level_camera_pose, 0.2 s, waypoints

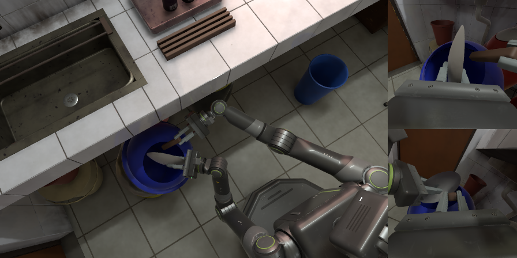R -66 1052 265, -79 19 -59, -59 -51 63, 21. L -103 1108 180, -94 30 15, 18 6 98, 21. Camera 1623, 0 96 28, 100 0 0
R484763316421519441441449563021 L474777295406530515518506598021

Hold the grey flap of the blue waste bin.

R483767315422521442440449562016 L474778295406531515518507598015
